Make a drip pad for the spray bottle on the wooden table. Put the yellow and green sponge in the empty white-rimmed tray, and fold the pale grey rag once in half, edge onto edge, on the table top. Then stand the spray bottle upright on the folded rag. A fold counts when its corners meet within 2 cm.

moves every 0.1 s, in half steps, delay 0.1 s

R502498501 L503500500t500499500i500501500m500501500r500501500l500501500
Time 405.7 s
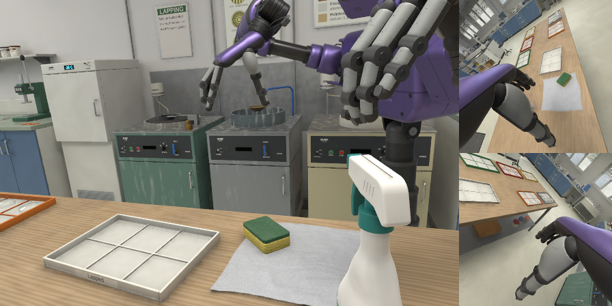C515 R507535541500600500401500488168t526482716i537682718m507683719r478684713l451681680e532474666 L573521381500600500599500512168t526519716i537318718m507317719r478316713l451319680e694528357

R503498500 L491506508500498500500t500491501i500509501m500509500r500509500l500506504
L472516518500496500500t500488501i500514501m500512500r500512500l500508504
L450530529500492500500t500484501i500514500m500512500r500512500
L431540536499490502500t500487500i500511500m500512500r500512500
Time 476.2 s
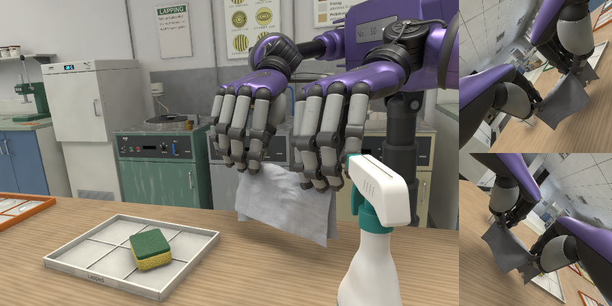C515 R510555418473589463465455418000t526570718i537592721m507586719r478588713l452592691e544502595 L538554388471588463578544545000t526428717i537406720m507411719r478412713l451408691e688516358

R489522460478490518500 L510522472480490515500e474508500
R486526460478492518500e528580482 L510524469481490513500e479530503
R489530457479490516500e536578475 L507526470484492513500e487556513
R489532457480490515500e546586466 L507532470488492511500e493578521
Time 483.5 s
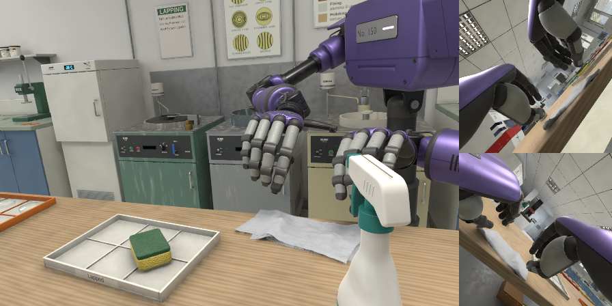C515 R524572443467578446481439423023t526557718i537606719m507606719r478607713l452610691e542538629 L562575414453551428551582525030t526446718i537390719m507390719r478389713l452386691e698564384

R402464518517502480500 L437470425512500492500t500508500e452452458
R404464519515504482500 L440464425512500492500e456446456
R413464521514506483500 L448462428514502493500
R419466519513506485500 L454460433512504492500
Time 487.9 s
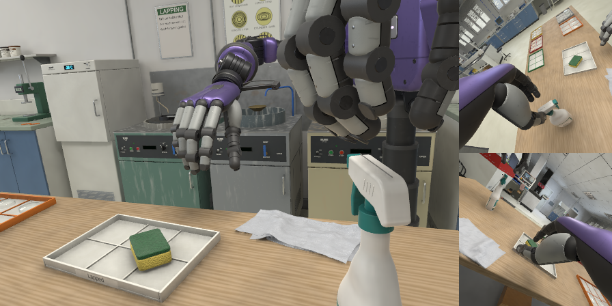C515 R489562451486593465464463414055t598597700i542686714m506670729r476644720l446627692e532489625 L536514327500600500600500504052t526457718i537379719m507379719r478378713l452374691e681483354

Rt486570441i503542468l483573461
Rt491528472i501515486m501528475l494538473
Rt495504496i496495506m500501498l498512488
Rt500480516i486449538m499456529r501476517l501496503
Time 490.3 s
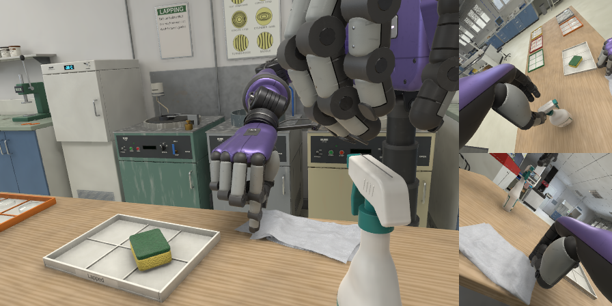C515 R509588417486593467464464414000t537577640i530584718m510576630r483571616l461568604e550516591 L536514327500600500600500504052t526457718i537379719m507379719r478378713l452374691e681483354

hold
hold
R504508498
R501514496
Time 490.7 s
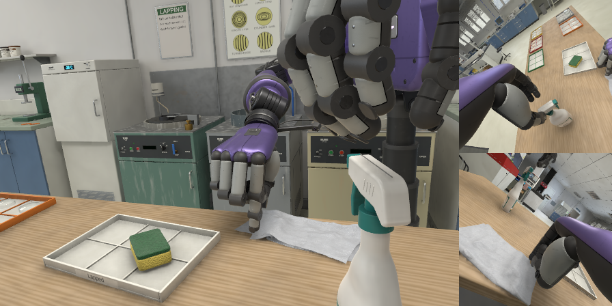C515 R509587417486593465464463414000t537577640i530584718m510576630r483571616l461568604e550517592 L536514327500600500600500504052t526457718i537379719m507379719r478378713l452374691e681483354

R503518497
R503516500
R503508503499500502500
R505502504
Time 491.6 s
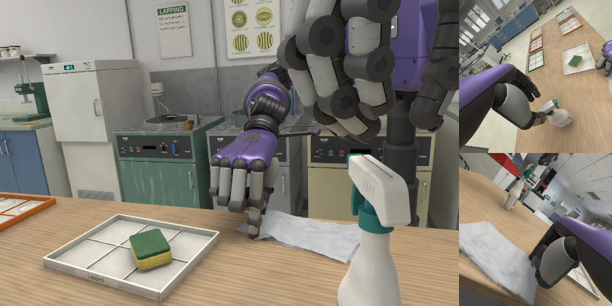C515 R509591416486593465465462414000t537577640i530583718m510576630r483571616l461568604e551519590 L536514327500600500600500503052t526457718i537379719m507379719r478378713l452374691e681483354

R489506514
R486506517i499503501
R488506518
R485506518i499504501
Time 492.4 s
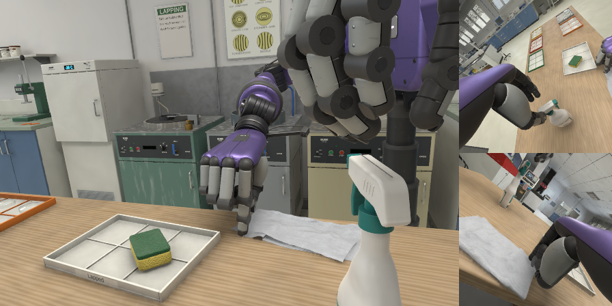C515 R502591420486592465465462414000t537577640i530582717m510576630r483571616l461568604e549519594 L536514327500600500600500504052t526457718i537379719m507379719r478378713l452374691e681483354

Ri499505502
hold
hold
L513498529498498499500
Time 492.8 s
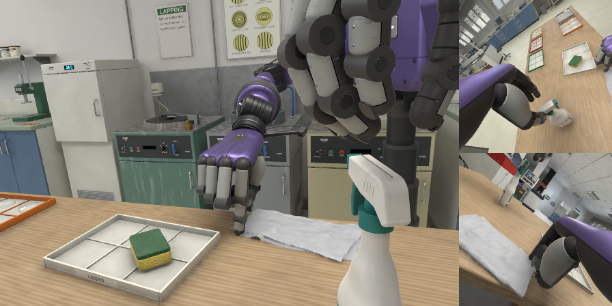C515 R501591421486593465465462414000t537577640i530585718m510576630r483571616l461568604e548519594 L536514327500600500600500504052t526457718i537379719m507379719r478378713l452374691e681483354

Ri500501500 L521498559497494497500
Ri499500500 L530496587495492496500
Ri500499500 L534496603495492496500
Ri500499500 L536498610497492495500
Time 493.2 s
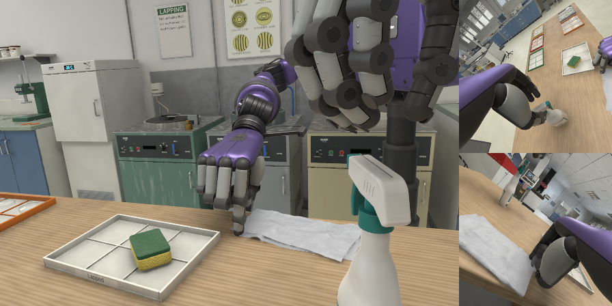C515 R501591421486593465465462414000t537577640i530586719m510576630r483571616l461568604e548519594 L540514338500600497600500509052t526457718i537379719m507379719r478378713l452374691e684491354

L536504610499494492500
L534514609500494490500e495458496
R505506504 L534526606499494489500
L532546599499494489500
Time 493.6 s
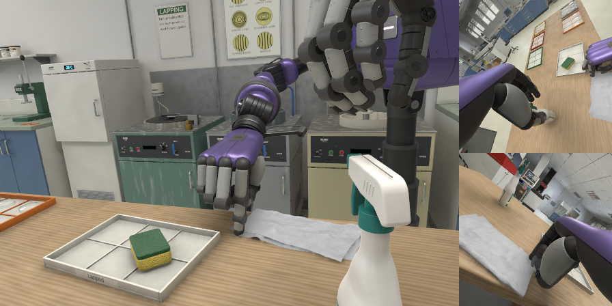C515 R501591421486593465465462414000t537577640i530585718m510576630r483571616l461568604e548518594 L548515363502600492598500519052t526457718i537379719m507379719r478378713l452374691e687499355

Ri500499500 L527562587499492492500
L524582569502492491500
L518596554502494491500
Ri500497499 L514602540501496493500
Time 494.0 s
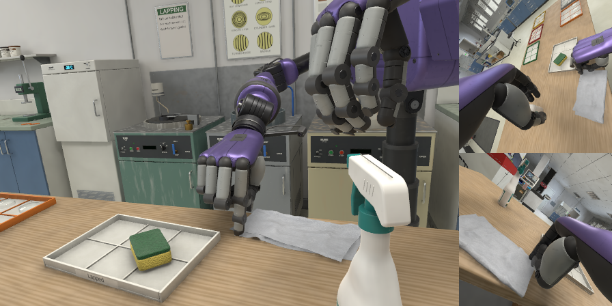C515 R501591421486593465465462414000t537577640i530585718m510576630r483571616l461568604e548519594 L553527378506599489596497526052t526457718i537379719m507379719r478378713l452374691e689502356

L511606530499496494500
Ri501496499 L512606526500494497500e494478498
Ri500497499 L511606525501494498500e497468495
L509604523500494500500e487462494
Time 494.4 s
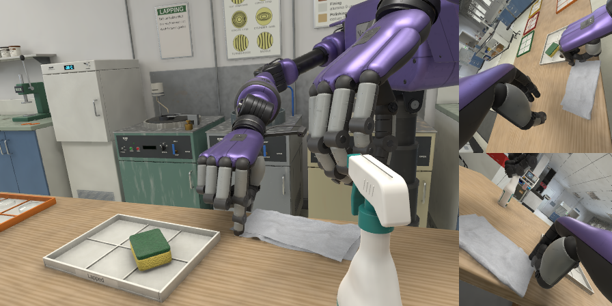C515 R501591421486592465465462414000t537577640i530585718m510576630r483571616l461568604e549519594 L555550385511599487595494532052t526457718i537379719m507379719r478378713l452374691e691505357

L509604523498494499500
L507594516
L508584512500498500500
L508568506
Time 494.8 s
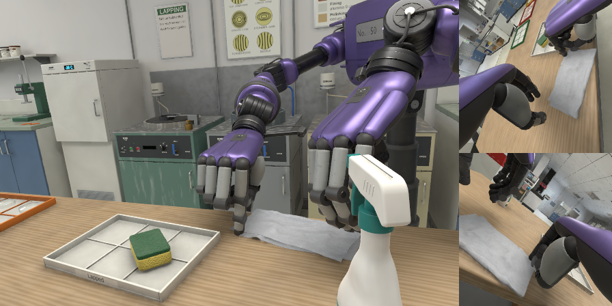C515 R501591421486592465465462414000t537577640i530583718m510576630r483571616l461568604e549519594 L556573390513598486593493536052t526457718i537379719m507379719r478378713l452374691e691503356

L504552501
Ri500499500 L504528498
hold
hold
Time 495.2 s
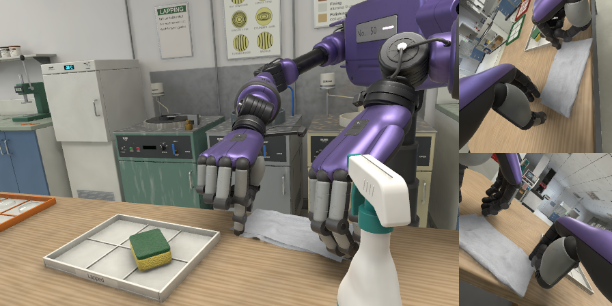C515 R501591421486592465465462414000t537577640i530584718m510576630r483571616l461568604e549519594 L557585390514598486593492537052t526457718i537379719m507379719r478378713l452374691e691503356

Ri500498499
Ri501496499
Ri501495499
L503498500
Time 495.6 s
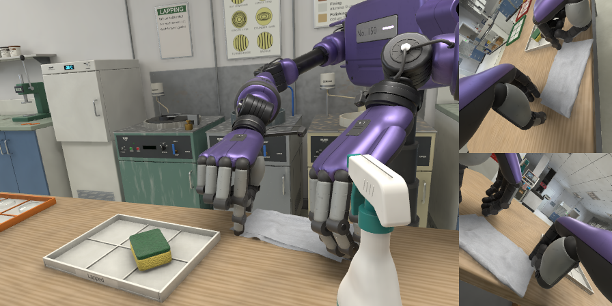C515 R501591421486592465465462414000t537577640i530584718m510576630r483571616l461568604e549519594 L557585390513598486593493537052t526457718i537379719m507379719r478378713l452374691e691504356

Ri500498499 L501496498
Ri500501500
hold
Ri499502501
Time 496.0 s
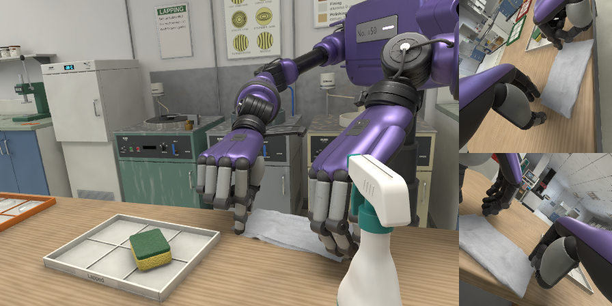C515 R501591421486592465465462414000t537577640i531581717m510576630r483571616l461568604e549519594 L556584390513598486593493537052t526457718i537379719m507379719r478378713l452374691e691504356

Ri499503501
Ri499503501 L504502501
Ri499503501 L506510502
Ri499502501 L509518502
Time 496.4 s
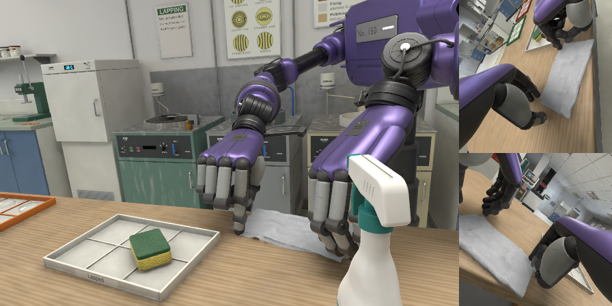C515 R501591421486593465465462414000t537577640i530582717m510576630r483571616l461568604e549518594 L556585390513598486593493537052t526457718i537379719m507379719r478378713l452374691e691504356

L507520501
Ri499502501 L506514499
Ri500501500 L506508499
hold
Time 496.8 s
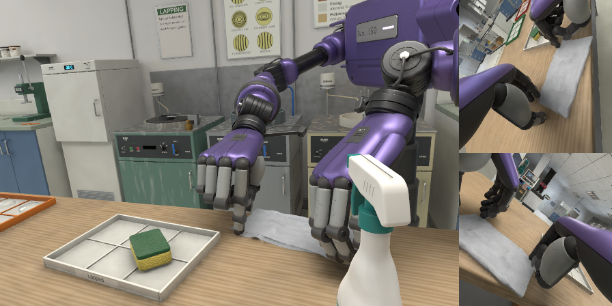C515 R501591421486593465465462414000t537577640i530584718m510576630r483571616l461568604e549518594 L557588390513598486593493537051t526457718i537380719m507379719r478378713l452374691e692504357

Ri500501500
Ri499504501 Li500498501
L508506499
R505506504 L513506497i500497501
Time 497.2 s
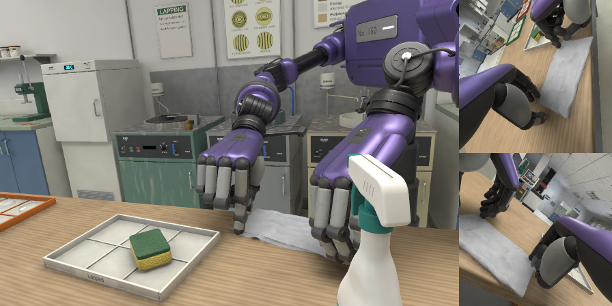C515 R501591421486593465465462414000t537577640i530582717m510576630r483571616l461568604e549518594 L557588390512598486593494537051t526457718i537381719m507379719r478378713l452374691e692505357

Ri499505502 L518506494i500497501
R502506504 L522508492
L522508495e479468491
R502506504i499501500 L523508498e479462488
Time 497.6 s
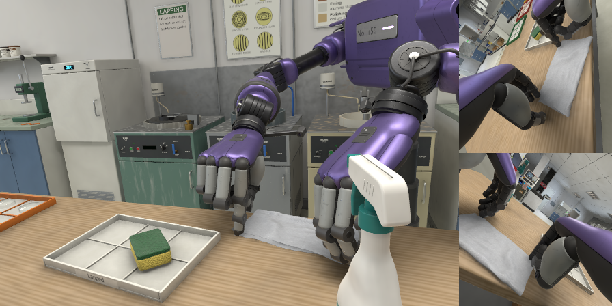C515 R501591421486593465465462414000t537577640i530585718m510576630r483571616l461568604e549518594 L559588389511598486593495537052t526457718i537378720m507379719r478378713l452374691e696511358

R502506504i499502501 L521508499e470456486
Ri499503501 Li499502500e461446481
Ri499502501
Ri500499500 Li499504500
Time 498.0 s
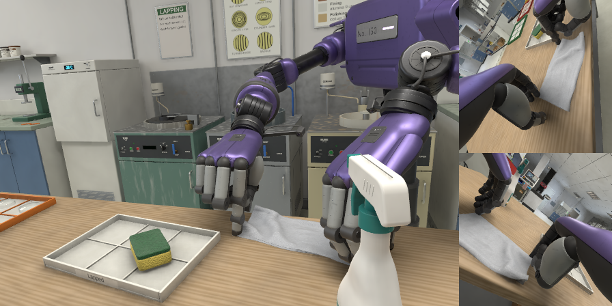C515 R500591421486593465465462414000t537577640i530587719m510576630r483571616l461568604e548518594 L561588389510598486593495537053t526457718i537376720m507379719r478378713l452374691e701515360

Ri500498499
Li500504500
Ri500498499 Li500504499
hold
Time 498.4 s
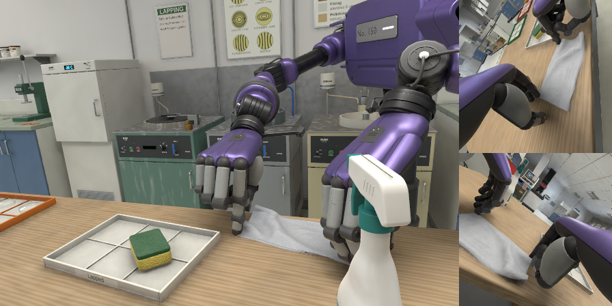C515 R500591421486592465465462414000t537577640i530584718m510576630r483571616l461568604e549518594 L561588389511598486593495537053t526457718i536377720m507379719r478378713l452374691e700514360

Ri499502501 Li501504499
hold
hold
hold
Ri500499500
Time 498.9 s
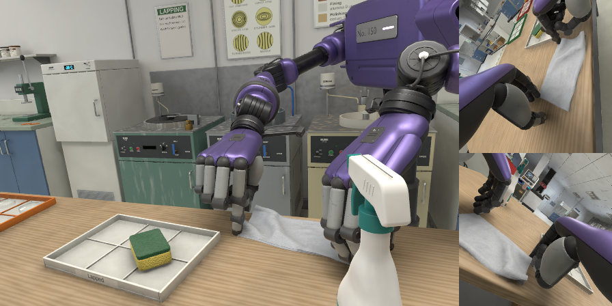C515 R500591421486592465465462414000t537577640i530584718m510576630r483571616l461568604e548518594 L561588388511598486593495537052t526457718i537379719m507379719r478378713l452374691e700514360

R506504502 L506504502
R504498501 L506496502
R500488500i500501500 L503482500
R496468499 L499462494i499500500
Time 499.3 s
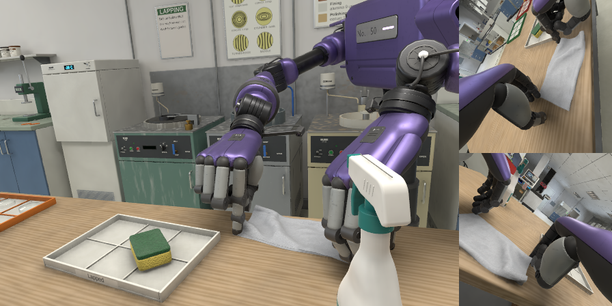C515 R500590421486593465465462414000t537577640i530582717m510576630r483571616l461568604e549518594 L562588388512598486593493537051t526457718i537381719m507379719r478378713l452374691e699514360

R487450503 L496452492i500498500
R473442517e493462496 L498456493
R463448529 L499470494
R459460537 L500484497
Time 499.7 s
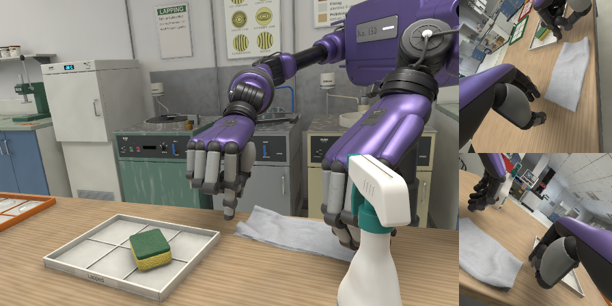C515 R494580422485593465465462414000t537577640i531581717m510576630r483571616l461568604e547512594 L561579386513598486593493537051t526457718i537380719m507379719r478378713l452374691e699514359

R470476533
R485488521
R502496507
Ri499503501
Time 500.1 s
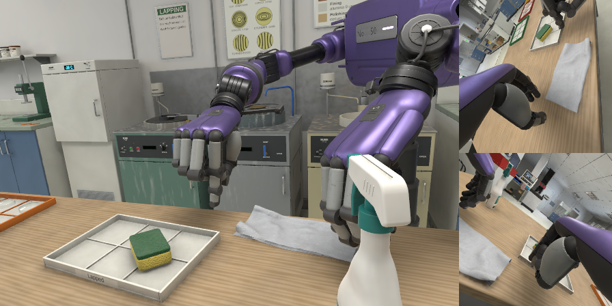C515 R488576428486593465465462414000t537577640i531581717m510576630r483571616l461568604e543508599 L561578386513598486593493537052t526457718i537380719m507379719r478378713l452374691e698513359

hold
hold
hold
R505498504 L503498503
R503498503
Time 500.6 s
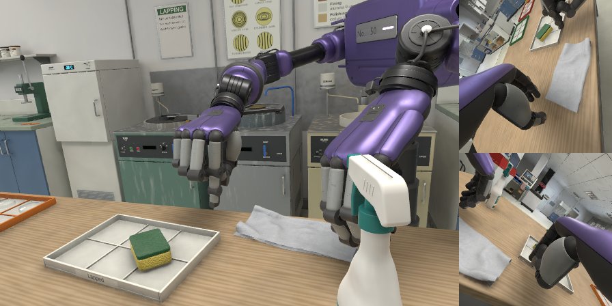C515 R488576427486593465465462414000t537577640i530582717m510576630r483571616l461568604e543508599 L561578386513598486593493537052t526457718i537380719m507379719r478378713l452374691e698513359

hold
hold
R482496519496496502500
R456496534489492504500
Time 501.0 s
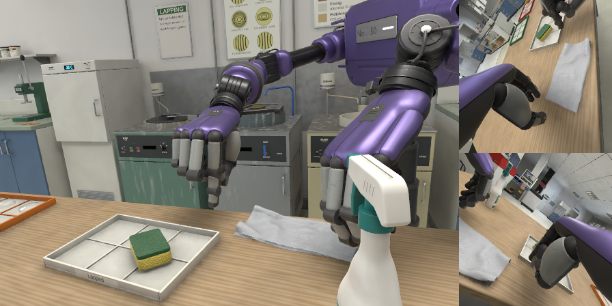C515 R487576427486593465465462414000t537577640i530582717m510576630r483571616l461568604e543508598 L561578386513598486593493537052t526457718i537380719m507379719r478378713l452374691e698513359

R442498542485490503500
R445498538485492503500e503544513
R449494533485494503500e508542506
R449492533486494504500e518560494
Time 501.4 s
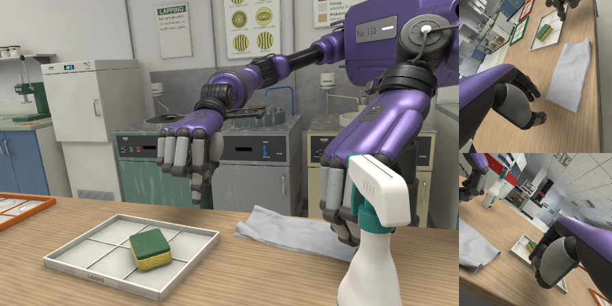C515 R476575433486589456472454416000t537577640i530582717m510576630r483571616l461568604e541512605 L561578387513598486593493537052t526457718i537380719m507379719r478378713l452374691e698513359

R447496536486494504500e528572482
R444498539487494503500
R447498536486494504500
R455500533486494504500e535524446
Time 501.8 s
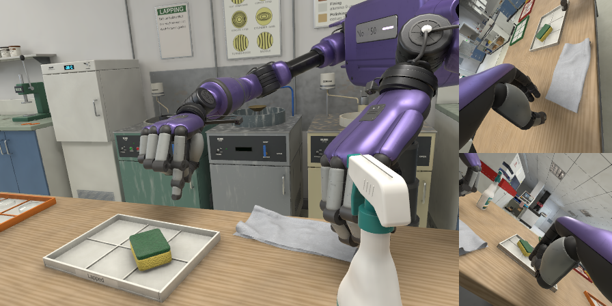C515 R463574439486584447479446419000t537577640i530582717m510576630r483571616l461568604e543522607 L561578386513598486593493537052t526457718i537380719m507379719r478378713l452374691e698513359

R462502531487496503500e528492438 Le470454486
R475496524492498501500
R494492513
hold
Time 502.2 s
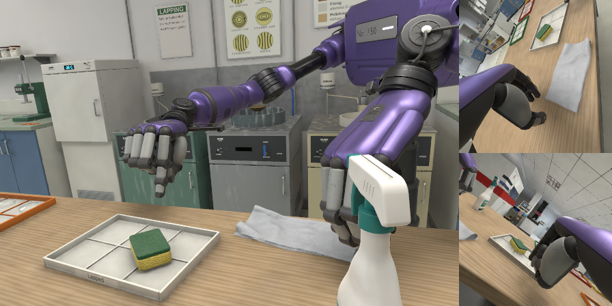C515 R452575445488578439484438423000t537577640i530582717m510576630r483571616l461568604e547525602 L561578386513598486593493537052t526457718i537380719m507379719r478378713l452374691e698513359

R510492503503504503500
R508492506
hold
R517490504503502500500
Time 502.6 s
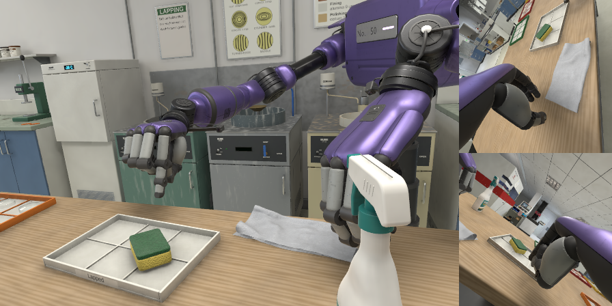C515 R453575444488579440484438423000t537577640i530582717m510576630r483571616l461568604e547525601 L561578386513598486593493537052t526457718i537380719m507379719r478378713l452374691e698513359

R539492493507504498500e496486499
R561496486509506495500e487480515
R575498482512508495500e483466514
R582498479514506493500e486452499
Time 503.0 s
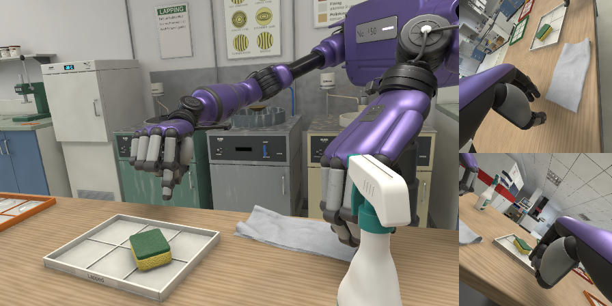C515 R460576442489582443479442421000t537577640i530582717m510576630r483571616l461568604e543523608 L561578386513598486593493537052t526457718i537380719m507379719r478378713l452374691e698513359

R580498478514504493500e494450482
R576500480515504491500 L504498501
R579500477516502490500
R586502475518502491500
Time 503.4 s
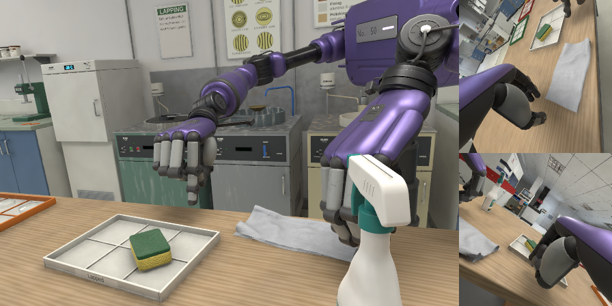C515 R476579438491586451472450418000t537577640i530582717m510576630r483571616l461568604e538506610 L561578386513598486593493537052t526457718i537380719m507379719r478378713l452374691e698512359

R586510475516504493500
R576520477512504495500e522476448
R565530481511502496500e519526464
R551536488e510566482
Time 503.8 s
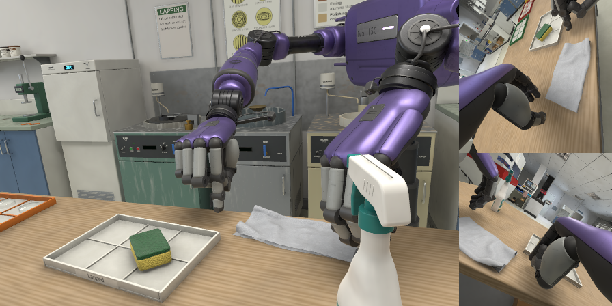C515 R491583433496591458467459415000t537577640i530582717m510576630r483571616l461568604e541486600 L561578386513598486593493537052t526457718i537380719m507379719r478378713l452374691e697512359

R536526494503502500500e503574500
R524510502
hold
hold
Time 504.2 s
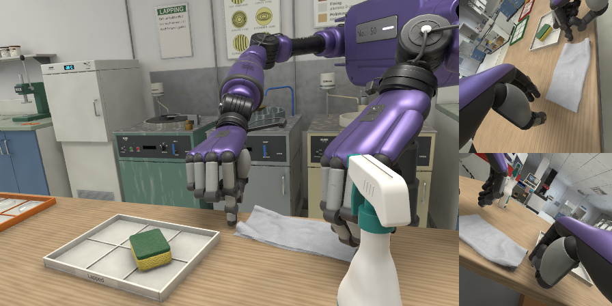C515 R497589430497592462465463414000t537577640i530582717m510576630r483571616l461568604e543490596 L561578386513598486593493537052t526457718i537380719m507379719r478378713l452374691e698513359

hold
hold
R522500502e500542503
R530502499e502544501
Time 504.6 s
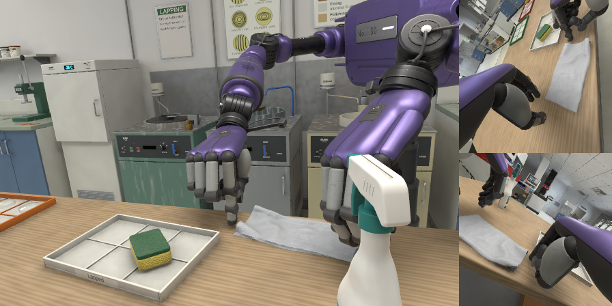C515 R497589430497592462466463414000t537577640i530582717m510576630r483571616l461568604e543490596 L561578386513598486593493537052t526457718i537380719m507379719r478378713l452374691e698513359

R531502497e501546498
R521498497e503544500
R513498497e505546494
R507494495e508548494
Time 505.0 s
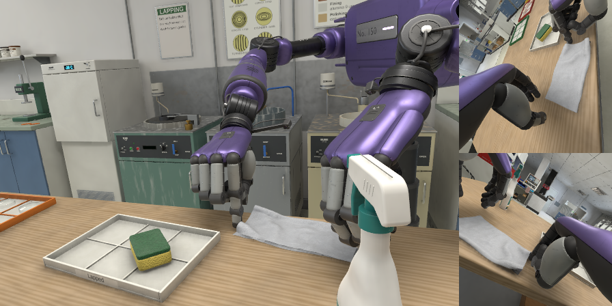C515 R500590428497592462465463414000t537577640i530582717m510576630r483571616l461568604e543494596 L561578386513598486593493537052t526457718i537380719m507379719r478378713l452374691e698513359

R504492493e510552488
R500490490e513554485
R500486490e513552485
R498482490e514548486
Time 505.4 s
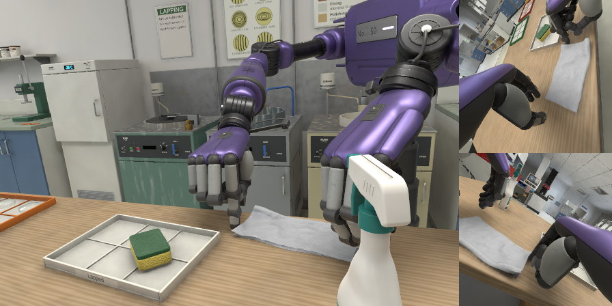C515 R498589425497593462466464413000t537577640i530582717m510576630r483571616l461568604e544499594 L561578386513598486593493537052t526457718i537380719m507379719r478378713l452374691e698513359

R497478495e513546490
R494478501e511546493
R482474509497502503500e507548501
R473470520e504552511
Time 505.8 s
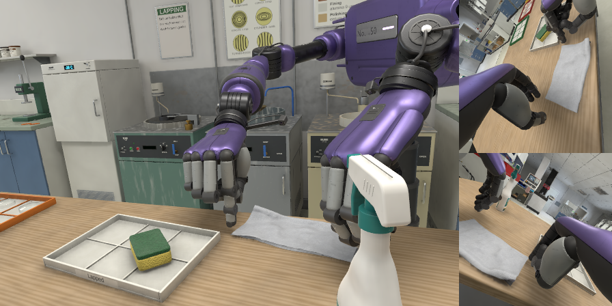C515 R496586423497593462466464413000t537577640i530582717m510576630r483571616l461568604e546502593 L561578386513598486593493537052t526457718i537380719m507379719r478378713l452374691e698513359

R468466539e494552529
R468466554e487542541
R474472556e486532543
R487480547e489522532
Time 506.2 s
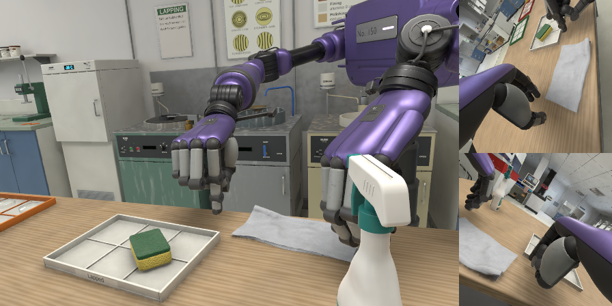C515 R486579432495592462465462414000t537577640i530582717m510576630r483571616l461568604e540506604 L561578386513598486593493537052t526457718i537380719m507379719r478378713l452374691e698513359

R500490526e500520510
Re509522489
hold
hold
